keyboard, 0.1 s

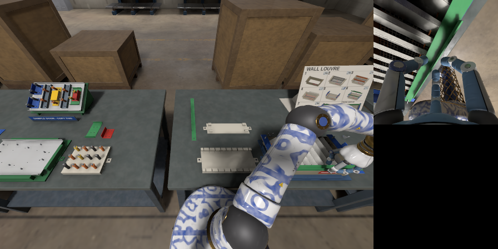R 651 599 268, -4 100 -2, -5 -2 -100, 29, tips 0 -26 147, 17 10 146, -18 10 146. Base. Head 0 49. Camera 1545, 0 75 66, 100 0 0

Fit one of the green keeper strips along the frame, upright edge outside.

> a7 r16 w3 q3 x3 thumb 0 3 0
